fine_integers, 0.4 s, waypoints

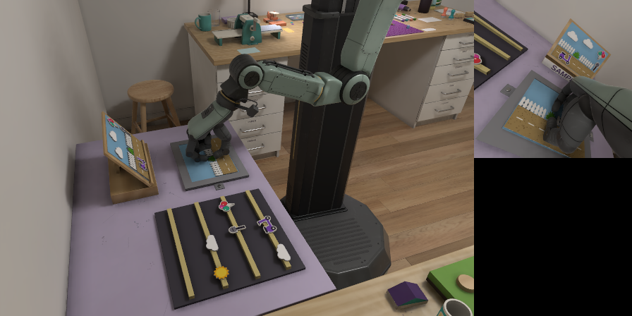R 159 -516 1, 0 7 -100, -3 -100 -7, 7, tips 22 36 129, 24 72 131, 8 53 80, -14 50 71. Base. Camera 940 -638 577, -78 20 -59, 25 97 -1
15918,-51560,139,-30709,522,40,678,2219,3642,12893,2430,7152,13082,826,5306,7989,-1350,5039,7109,0,0,0

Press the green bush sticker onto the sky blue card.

15916,-51556,154,-30739,390,-81,1311,2219,3250,12888,2326,7806,13082,826,5239,8709,-1348,4910,7687,3,0,2
